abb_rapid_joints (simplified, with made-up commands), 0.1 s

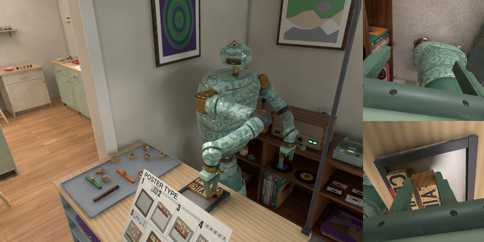R joints 96 -14 106 118 71 91 45, 326 -468 924, -1 1 -100, 6 -100 -1, 39. L joints 25 43 -54 116 75 -110 92, 331 207 762, 0 0 -100, 0 -100 0, 110. Torso joints 339. Base. Camera 962 -1146 1711, -70 57 -42, 65 76 -4
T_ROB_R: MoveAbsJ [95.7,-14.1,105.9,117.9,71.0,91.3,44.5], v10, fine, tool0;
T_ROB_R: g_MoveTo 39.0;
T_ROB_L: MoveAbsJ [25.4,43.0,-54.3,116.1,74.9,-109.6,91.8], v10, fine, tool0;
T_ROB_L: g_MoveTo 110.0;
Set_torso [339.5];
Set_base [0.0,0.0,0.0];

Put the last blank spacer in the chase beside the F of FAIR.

T_ROB_R: MoveAbsJ [95.5,-14.1,105.8,117.4,71.0,91.4,45.4], v20, fine, tool0;
T_ROB_R: g_MoveTo 29.9;
Set_base [0.1,0.0,0.0];
